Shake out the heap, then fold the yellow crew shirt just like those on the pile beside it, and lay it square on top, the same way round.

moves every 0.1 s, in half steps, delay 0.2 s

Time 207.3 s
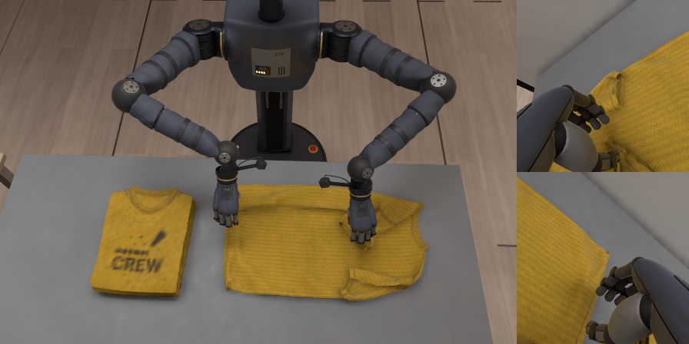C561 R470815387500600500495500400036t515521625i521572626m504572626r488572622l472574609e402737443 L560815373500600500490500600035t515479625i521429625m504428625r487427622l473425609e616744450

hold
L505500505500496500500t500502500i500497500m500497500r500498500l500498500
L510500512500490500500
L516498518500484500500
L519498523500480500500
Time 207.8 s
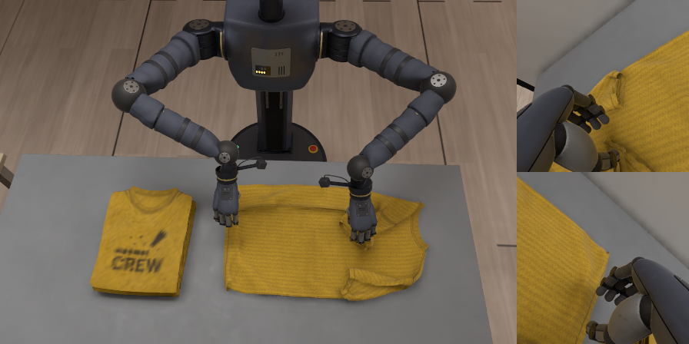C561 R470815387500600500495500400036t515521625i521572626m504572626r488572622l472574609e402737443 L560815374500600500489500599036t515479625i521428625m504428625r487427622l473425609e616744450

L524500528500474500500
L528500532500470500500
L529500534500470500500
L529500534500470500500
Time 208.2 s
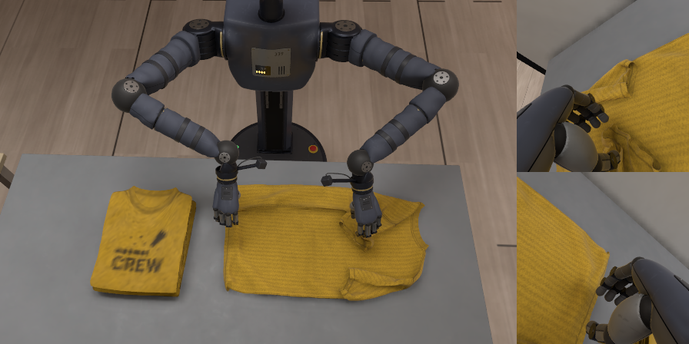C561 R470815387500600500496500400036t515521625i521572626m504572626r488572622l472574609e402737443 L565815379500600500474500596040t515480625i521426625m504425625r487426622l473424609e619744453

L527500534500470498500
L527500534500470498500e508496511
L530500532502472500500e507494511
L530500532502472500500
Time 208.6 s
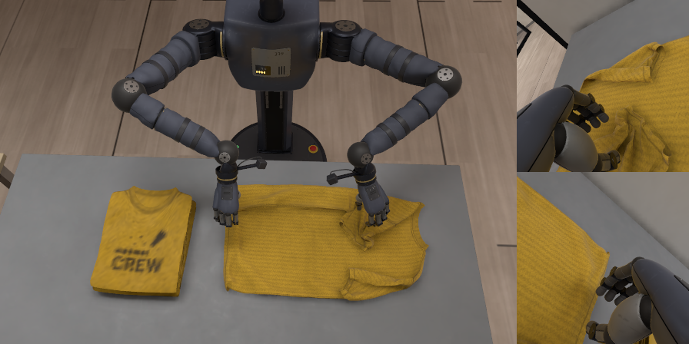C561 R470815387500600500496500400036t515521625i521572626m504572626r488572622l472574609e402737443 L571815386500600500452500588040t515480625i521426625m504425625r487425622l473424609e622745456

L529500534500470500500
L527500534500470500500
L524500530500474500500
L521500525500478498500
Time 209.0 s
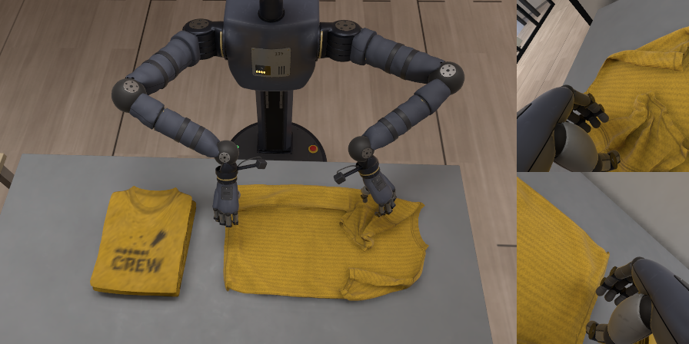C561 R470815387500600500496500400036t515521625i521572626m504572626r488572622l472574609e402737443 L578815394500600500433500575040t515480625i521426625m504425625r487425622l473424609e624745459

L518500519502482498500
L512500514502488500500
L505500507500494500500
hold
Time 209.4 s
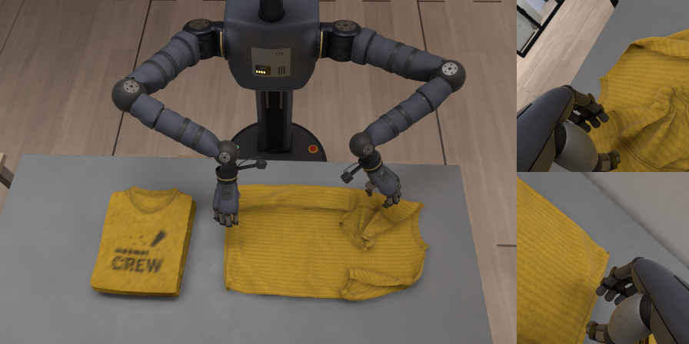C561 R470815387500600500496500400036t515521625i521572625m504572626r488572622l472574609e402737443 L583815399500600500421500562040t515480625i521426625m504425625r487425622l473424609e626746462

hold
hold
L509502493
L520506485
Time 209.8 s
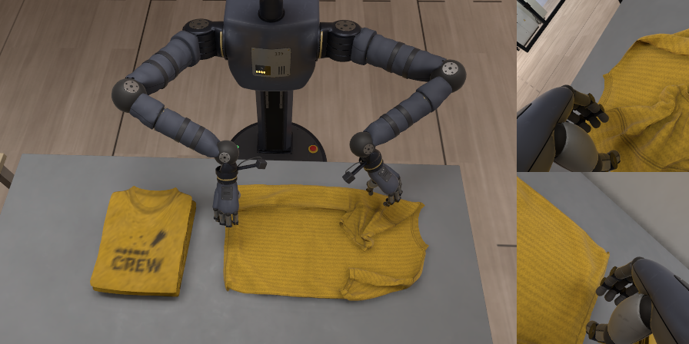C561 R470815387500600500496500400036t515521625i521572626m504572626r488572622l472574609e402737443 L583815400500600500420500560040t515480625i521426625m504425625r487425622l473424609e626746462

L532514476
L539520469
L539524469
L536526473e500504500
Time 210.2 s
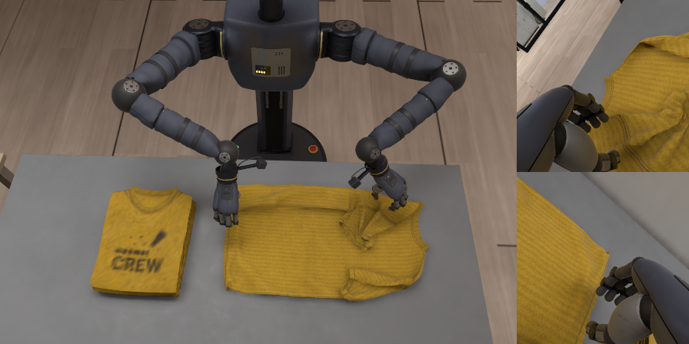C561 R470815387500600500496500400036t515521625i521572626m504572626r488572622l472574609e402737443 L589817396500600500420500560040t515480625i521426625m504425625r487425622l473424609e627747463

L529530478e497502495
L523532481
L518534484
L514536488
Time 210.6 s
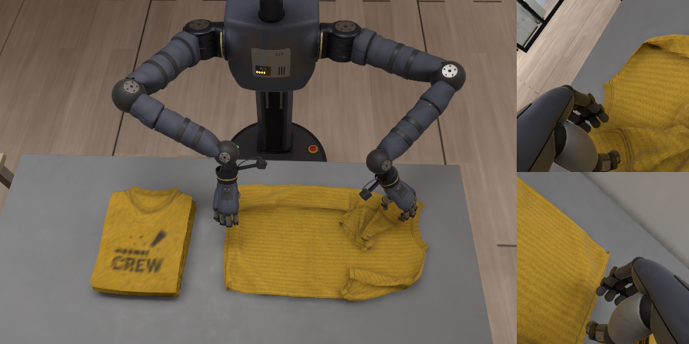C561 R470815387500600500495500400036t515521625i521572626m504572626r488572622l472574609e402737443 L596824390500600500420500560040t515480625i521426625m504425625r487425622l473424609e627748463

L511542492
L509544493
L505538497
L500526498
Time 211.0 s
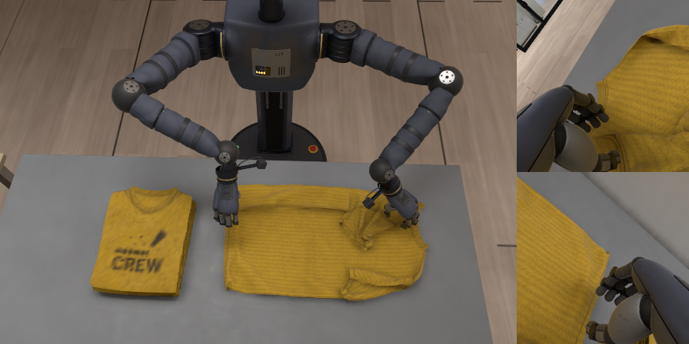C561 R470815387500600500496500400036t515521625i521572626m504572626r488572622l472574609e402737443 L599832387500600500420500560040t515480625i521426625m504425625r487425622l473424609e626751461

L500514500
hold
hold
hold
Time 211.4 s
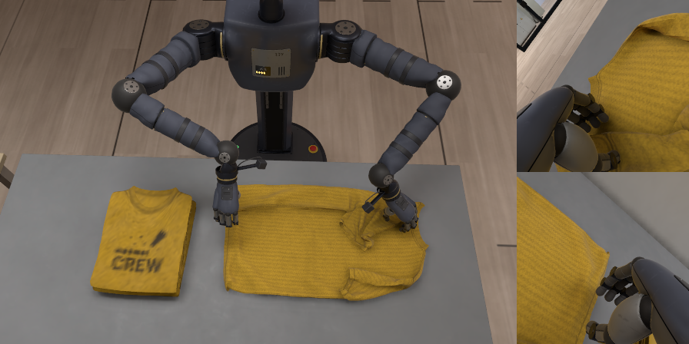C561 R470815387500600500495500400036t515521625i521572626m504572626r488572622l472574609e402737443 L599837387500600500420500560040t515480625i521426625m504425625r487425622l473424609e625753459

Lt500496500i500502500m500504500r500504500l500503500
Lt500494500i500504500m500505500r500506500l500505500
Lm500505500
Lt500495500i500504501m500505500r500506500l500505500
Lt500495500i500504500m500505500r500506500l500505500
Li500504500m500505500r500506500l500505500
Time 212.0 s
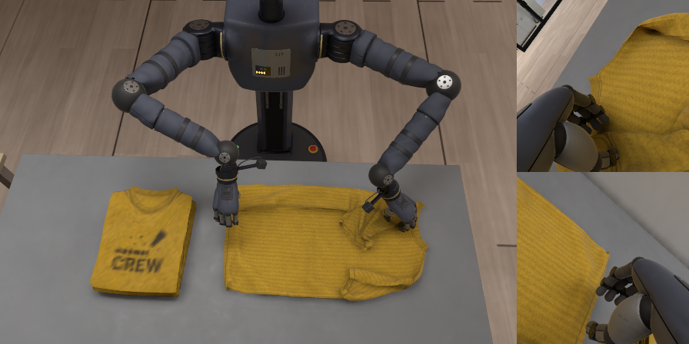C561 R470815387500600500496500400036t515521625i521572626m504572626r488572622l472574609e402737443 L599837387500600500420500560031t515475625i521429625m504430625r487431622l473428609e625753459

Lt500495500i500506500m500505500r500506500l500505500
Lt500496500m500505500r500506500l500505500
Lt500496500i500505500m500505500r500506500l500505500
Lt500495500i500506500m500505500r500506500l500505500
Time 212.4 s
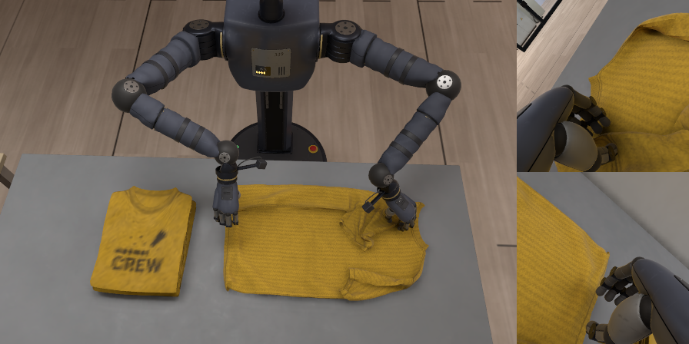C561 R470815387500600500496500400036t515521625i521572625m504572626r488572622l472574609e402737443 L599837387500600500420500560021t515470625i521434625m504436625r487438622l473434609e625753459

Lt500495500i500506500m500505500r500506500l500505500
Lt500495500i500506500m500505500r500506500l500505500
Lt500495500i500506500m500505500r500506499l500505500
Lt500495500i500506500m500506500r500506499l500505500
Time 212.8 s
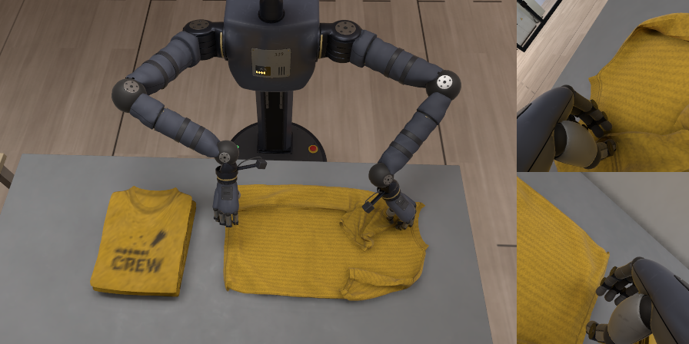C561 R470815387500600500496500400036t515521625i521572626m504572626r488572622l472574609e402737443 L599837387500600500420500560009t515465625i521441626m504442626r487445622l472440609e625753459

Lt500495500i500506500m500506500l500505500
Lt500494500i500507499m500506500l500505500
Lt500493499i500507498m500505499l500505500
Lt500492499i500505499m500502499
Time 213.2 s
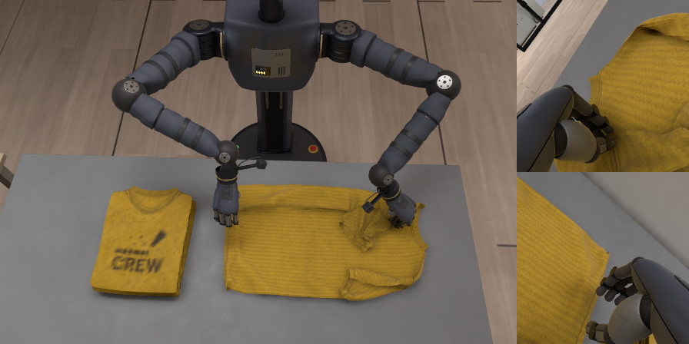C561 R470815387500600500496500400036t515521625i521572626m504572626r488572622l472574609e402737443 L599837387500600500420500560000t515461625i521446626m504448626r487452621l472446609e625753459

Lt501484494i499510496m501505497
Lt503473489i498515494m501508496
Lt504463482i497523490m501512494
Lt504463483m501512494
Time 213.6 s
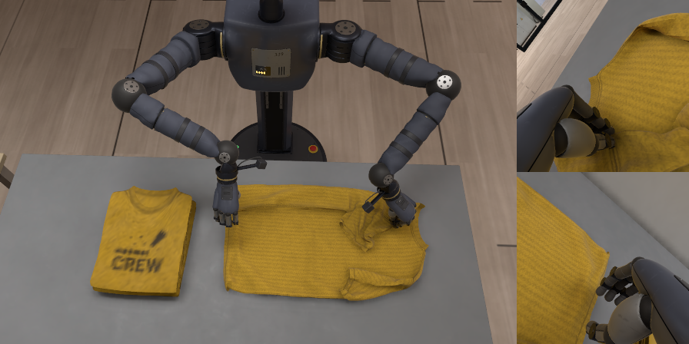C561 R470815387500600500496500400036t515521625i521572625m504572626r488572622l472574609e402737443 L599837387500600500420500560000t515460626i521447626m504450626r487453621l472451609e625753459

hold
hold
hold
hold
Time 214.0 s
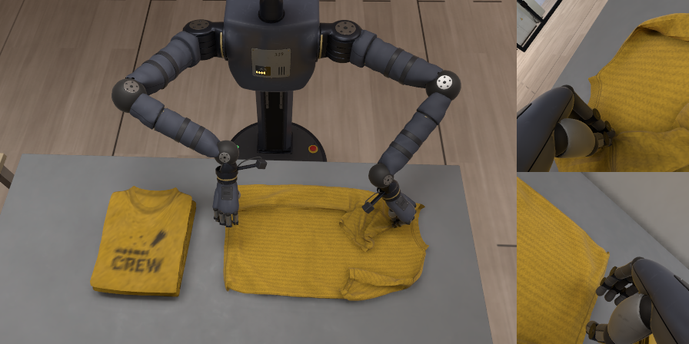C561 R470815387500600500496500400036t515521625i521572626m504572626r488572622l472574609e402737443 L599837387500600500420500560000t512456625i522452625m502451626r487453621l472451609e625753459

Li497517492
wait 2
L502494502
L501488506500504500500
L503482508500506500500
L506480513500506500500
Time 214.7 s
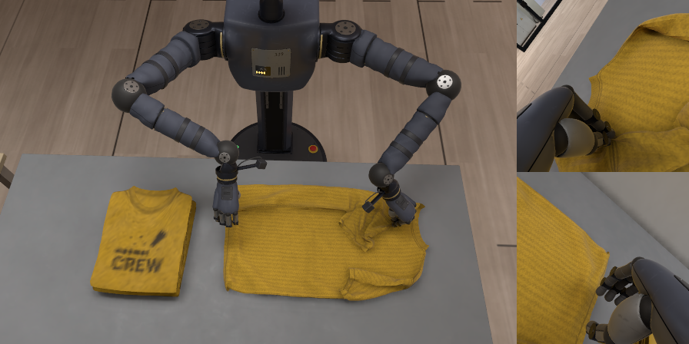C561 R470815387500600500496500400036t515521625i521572626m504572626r488572622l472574609e402737443 L600837387500600500420500560000t512456625i521453625m502451626r487453621l472451609e625753460

L508478517500508500500
L509476520500510500500e518490531
L509480523500512500500e519492535
L510486526502514500500e521498539
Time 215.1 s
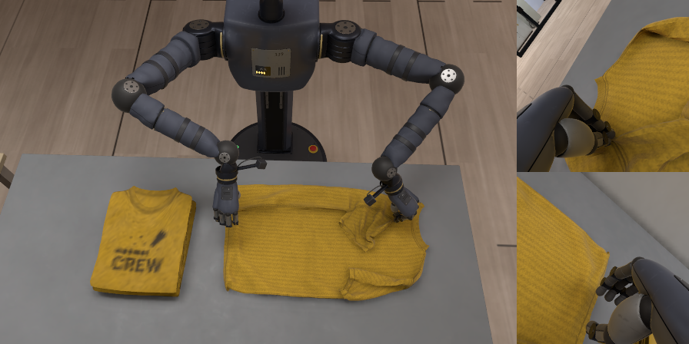C561 R470815387500600500496500400036t515521625i521572626m504572626r488572622l472574609e402737443 L601833390500600500423500564000t511456625i521453625m502451626r487453621l472451609e628752465

L512488528502516500500e520500545
L512490530500518500500e523502552
L512492532500520500500e521506553
L514492532500520500500
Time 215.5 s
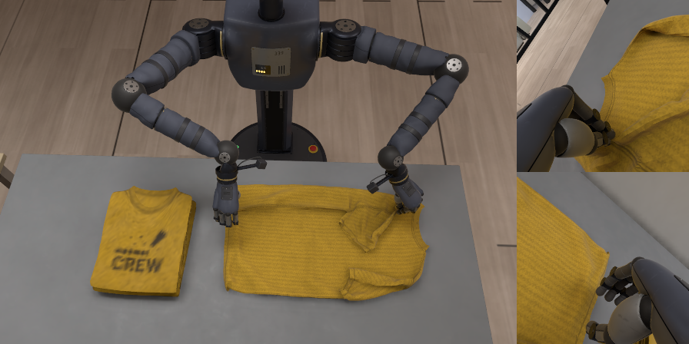C561 R470815387500600500496500400036t515521625i521572626m504572626r488572622l472574609e402737443 L603829396500600500430500572000t511455625i521453625m502450626r487453621l472451609e632751473

L514498530500520500500
L510502530500522500500
L508506527500522500500
L507510523500520500500t508467484
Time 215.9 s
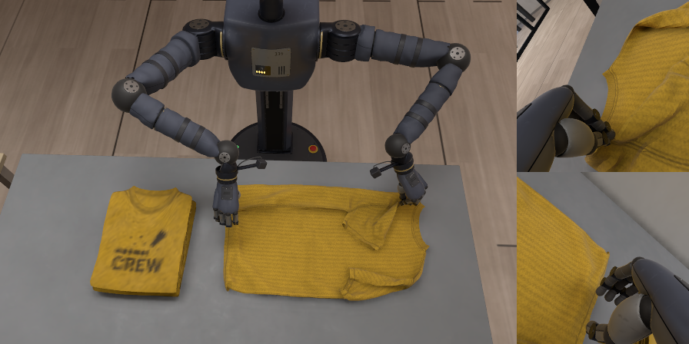C561 R470815387500600500496500400036t515521625i521572626m504572626r488572622l472574609e402737443 L606828403500600500442500581000t511455624i521453624m502450626r487453621l472451609e637753485

L506510517500516500500
L503508510500512500500
L501504506
hold
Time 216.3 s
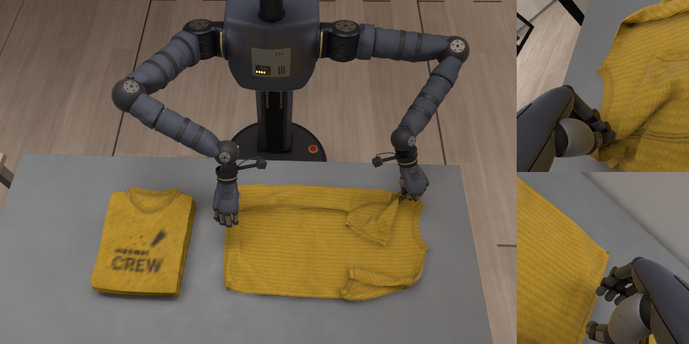C561 R470815387500600500496500400036t515521625i521572626m504572626r488572622l472574609e402737443 L608829408500600500455500589000t511455624i521453624m502449627r487453621l472451609e639755494

hold
hold
L502508498
L506516499
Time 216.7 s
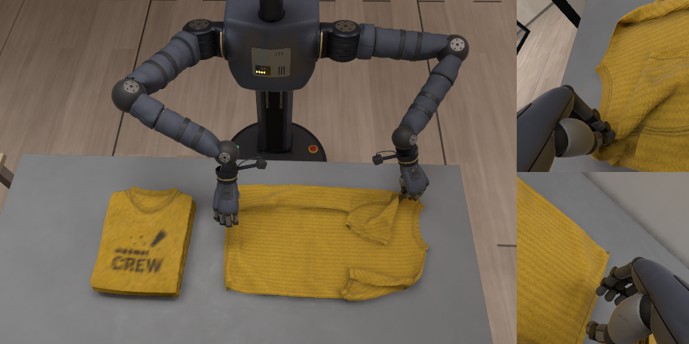C561 R470815387500600500495500400036t515521625i521572626m504572626r488572622l472574609e402737443 L608830408500600500457500590000t511455624i521453624m502449627r487453621l472451609e639755496

L506520499
L506520501
L506518501
L506516499
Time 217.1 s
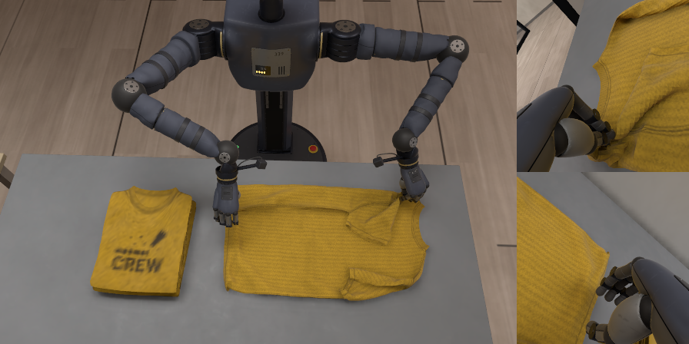C561 R470815387500600500496500400036t515521625i521572626m504572626r488572622l472574609e402737443 L609833408500600500457500590000t511455624i521453624m502449627r487453621l472451609e639755495

hold
L500504500
hold
hold
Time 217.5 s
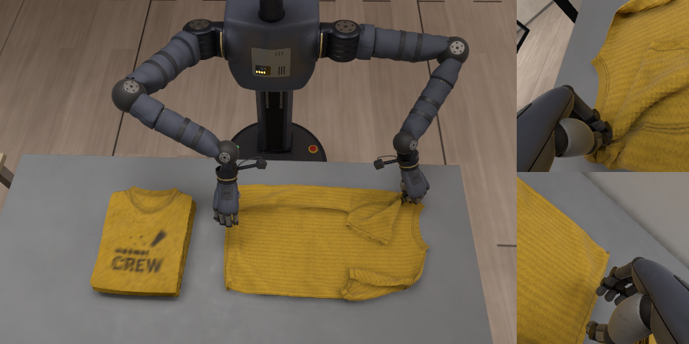C561 R470815387500600500496500400036t515521625i521572626m504572626r488572622l472574609e402737443 L610836408500600500457500590000t511455624i521453624m502449627r487453621l472451609e639756494

L500498500
L502498498t507476489i499510495m503508495r500497501l499496500
L503498496t505499498i500494500m502495498r500489501l499490501
L503498496t504518500i501479502m502484499r498477502l499478501
L502496498t504518500i498480501m501487499r500483500l500483500
L502498498t504523500i498482499m501486499r501490499l501490499
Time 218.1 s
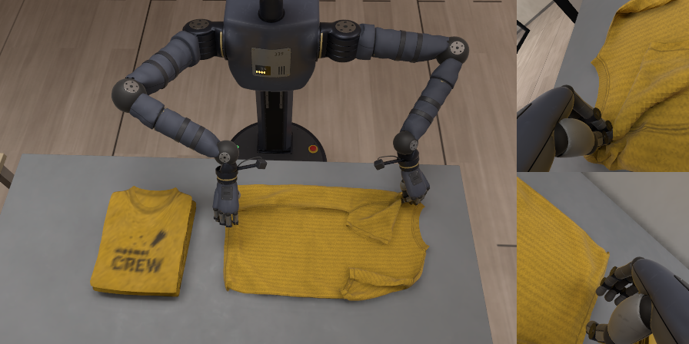C561 R470815387500600500496500400036t515521625i521572625m504572626r488572622l472574609e402737443 L610836408500600500457500590000t512454624i524453624m503446627r487449622l471447610e639756494

Lt500511500i498492499m500494500r501496499l502495499
Lt499505500i499497500
Lt499500500
hold
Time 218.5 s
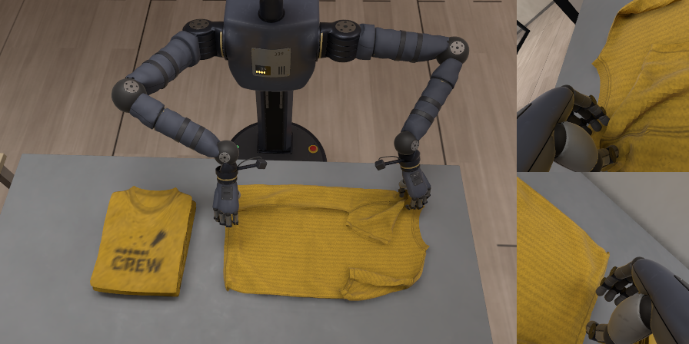C561 R470815387500600500496500400036t515521625i521572626m504572626r488572622l472574609e402737443 L611836407500600500457500590031t516476624i521430625m504430625r487432622l472430609e639755494

hold
R499500494t500498500i500503500m500502500r500503500l500503500 L504488499t500505500i500495500m500495500r500495500l500495500
R500502488 L511476493
R501506480r500502500 L514464488i500496500
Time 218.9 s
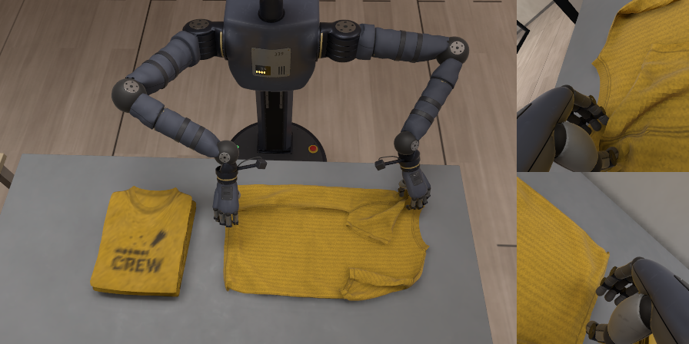C561 R470815387500600500496500400036t515521625i521572626m504572626r488572622l472574609e402737443 L611835407500600500457500590031t515476624i521430625m504430625r487430622l473428609e639755494

R500506474 L512456484500502500500
R499508467 L502452474500508500500
R499508462 L489452464500516500500
R500508460 L474452454500520500500
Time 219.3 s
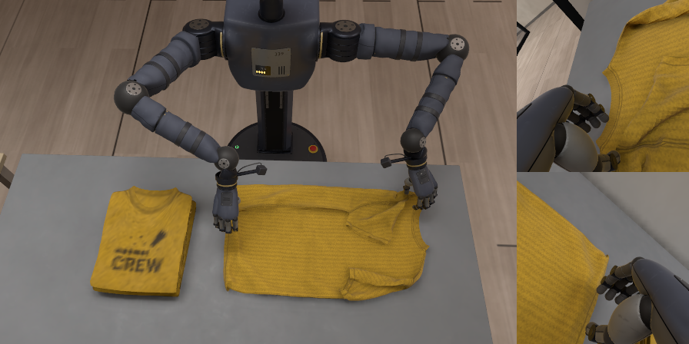C561 R470816382500600500496500400040t515520625i521575626m504574626r488575622l472577609e404738442 L613827404500600500458500591040t515481624i521426625m504425626r487425622l473423609e639755496

R499508462 L465456449500522500500
R499510462 L458460443500522500500
R499510462 L454466441500520500500
R499508462 L452476441500520500500
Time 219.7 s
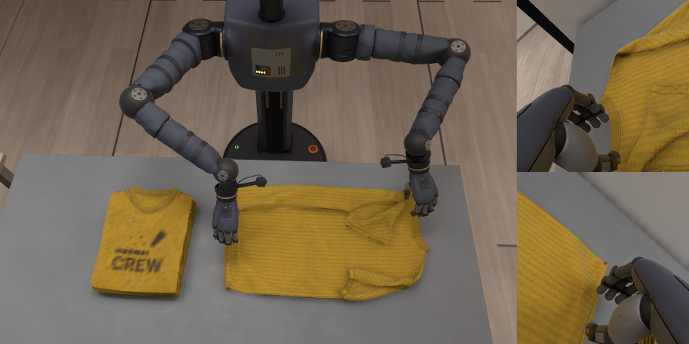C561 R470818373500600500496500400040t515520625i521575626m504574626r488575622l472577609e407740440 L607817394500600500473500596040t515481624i521426625m504425626r487425622l473423609e638753489

R497508461 L454486443500520500500
R499508462 L455494445500516500500
R499508462 L457498447500510500500
R499508462 L455500447498508500500
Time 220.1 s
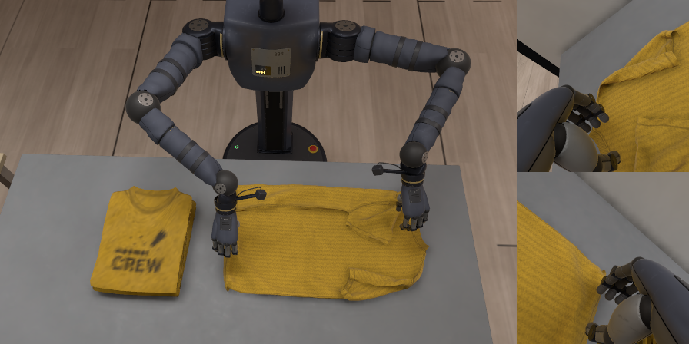C561 R470820365500600500496500400040t515520625i521575626m504574626r488575622l472577609e411743437 L597812380500600501488500599040t515481624i521426625m504425626r487425622l473423609e634749476

R500508460 L453502447498508502500e467488445
R500508460 L451502447500508500500
R499508462 L451500447500508500500
R499508462 L449504448498508500500
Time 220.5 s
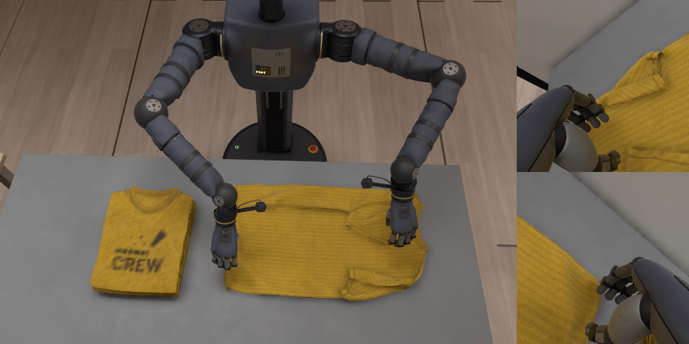C561 R470822356500600500496500400040t515520625i521575626m504574626r488575622l472577609e416747435 L586813369500600500495500600040t515481624i521426625m504425626r487425622l473423609e627747463

R499508464 L451506449498508500500
R501506466 L454506453500508500500
R500506470 L460506458500506500500
R499506478 L468506469498504500500
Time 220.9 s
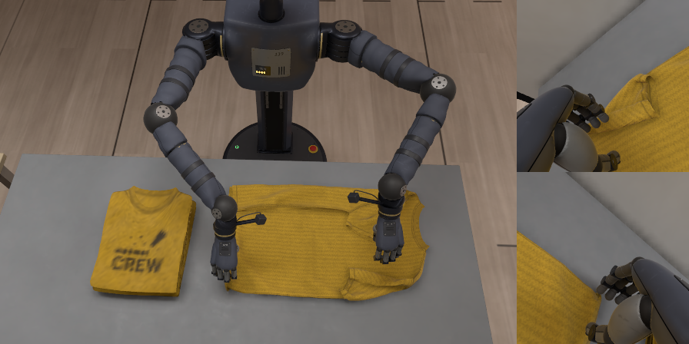C561 R470824347500600500495500400040t515520625i521575626m504574626r488575622l472577609e422751433 L575814357500600501501499600040t515481624i521426625m504425626r487425622l473423609e617747450

R498502486 L477502479498504500500
R499500494 L487500490
hold
hold
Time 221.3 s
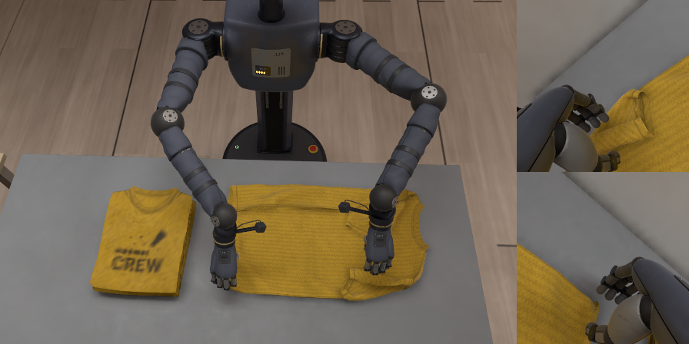C561 R470825343500600500496500400040t515520625i521575626m504574626r488575622l472577609e426754432 L569815351500600500505500600040t515481624i521426625m504425626r487425622l473423609e610748444

R501504496t500504500i500496500m500496500r500496500l500496500 L499506496500502500500t500497500i500503500m500503500r500502500l500502500e495500495
R502508488500498500500t501508498i500496499m500498499 L495516489500506500500t500493499m500502499e489504490
R503516482500496500500t500503500i500497500m500497500r500497500 L490526482500510500500t500498500i500502500m500502500e484514486
R501522478500496500500t500508498i500496499m500498499 L489532478500514500500t501493499i500504499m500502499l500501500e480522483
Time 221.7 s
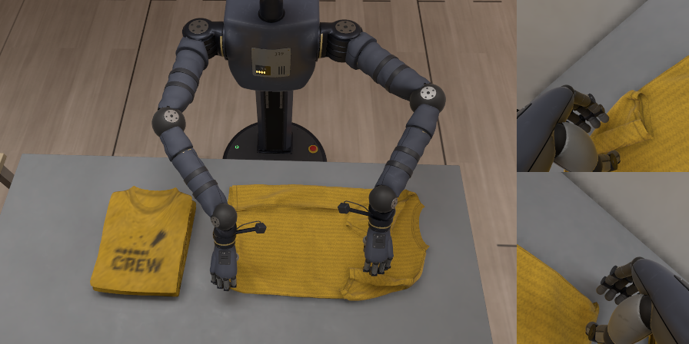C561 R470825342500600500496500400037t515521625i521573626m504572626r488573622l472575609e427754431 L568816350500600500506500600038t515480624i521427625m504427626r487426622l473424609e609748443

R503526480500496500500t501514497i499493499m500496499 L489536480500514500500t500502501i500501500m500499500e480524485
R502524484500494502500t500498500i499500500m500499500 L490538484498514502500i500499500m500501500e484524486
R499524490i500502501m500501501 L492538489498514502500m500500501
R499526494498498500500t499490502 L493538491500512500500
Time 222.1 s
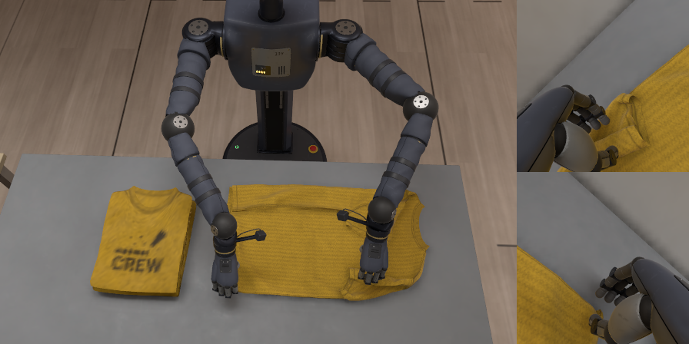C561 R470831338500600501499501400020t516533622i521567624m504569624r488571622l472573609e433759431 L566823346500600500516500599032t515476624i521430625m504428625r487427622l473425609e605752439

R501528496498498500500 L495540493500508500500
R501530496500498500500 L495540495500504500500
R500524498500498500500 L498532498500504500500
R500516500 L498522498
